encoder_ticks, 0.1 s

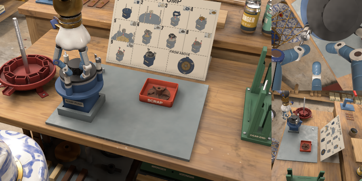R joints 21 6 11 121 -1 53 50, 408 -66 1017, 1 0 -100, 51 -86 1, 35, tips 0 -22 145, 23 14 146, -23 13 146. Torso joints 537. Base. Camera -247 -452 1530, 75 24 -62, 31 -95 1
2288,2111,2172,3421,2033,2653,2617,35,0,-22,145,23,14,146,-23,13,146,537,0,0,2048

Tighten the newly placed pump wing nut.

2268,2104,2185,3431,2032,2653,2650,37,0,-25,146,24,14,146,-23,13,146,537,0,0,2048
